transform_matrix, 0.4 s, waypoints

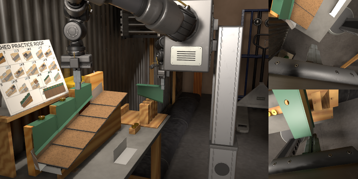R 251 -504 237, 0 0 -100, -6 -100 0, 1. L 440 299 416, 0 0 -100, -97 -26 0, 0. Base. Camera -55 1236 652, 27 -93 -24, -96 -27 -1
right matrix: 0.998 -0.059 -0.002 0.251 -0.059 -0.998 -0.002 -0.504 -0.001 0.003 -1.000 0.237; gripper: 0.001
left matrix: 0.259 -0.966 0.004 0.440 -0.966 -0.259 0.000 0.299 0.001 -0.004 -1.000 0.416; gripper: 0.000
base: 0.000 0.000 0.000

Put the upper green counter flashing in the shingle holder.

right matrix: 0.998 -0.068 0.000 0.252 -0.068 -0.998 -0.002 -0.499 0.000 0.002 -1.000 0.155; gripper: 0.000
left matrix: 0.259 -0.966 0.004 0.441 -0.966 -0.259 0.000 0.300 0.001 -0.004 -1.000 0.415
